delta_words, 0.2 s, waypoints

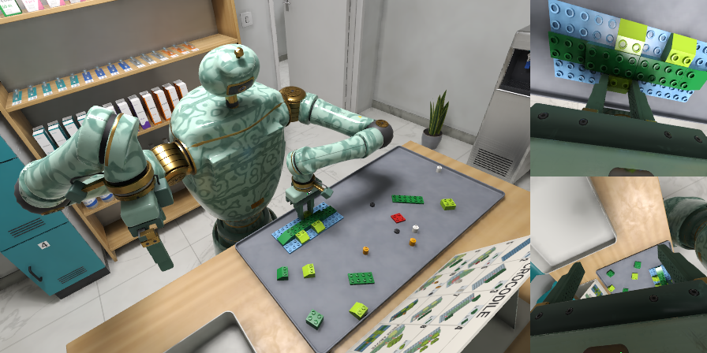R -238 390 342, -1 100 0, -36 0 93, 110. L 43 707 673, 0 100 0, -83 0 -56, 30. Base. Camera 1542, -8 62 78, 99 13 0

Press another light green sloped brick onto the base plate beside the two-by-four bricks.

R right 0 tipaway 0 L down 8 tipaway 0 close 30 B500500500
